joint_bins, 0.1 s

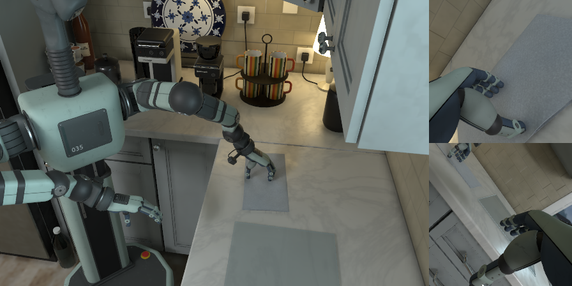R joints 110 33 62 136 18 36 -63, 394 34 1027, 21 28 -94, 55 76 35, 81, tips 13 -10 103, 18 89 104, 3 90 105, -11 90 102. L joints 116 -3 -56 124 -34 28 28, 382 479 948, 0 0 -100, -65 -76 0, 61, tips 12 -2 104, 18 -76 105, 3 -76 105, -10 -77 102. Torso joints 788. Camera 1119 -231 1845, -66 46 -59, 58 82 0

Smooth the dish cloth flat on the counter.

128 128 128 128 128 128 128 255 128 128 128 128 128 128 128 128 128 128 128 128 128 128 128 128 128 128 128 161 128 127 128 128 129 128 128 129 128 128 129 128 128
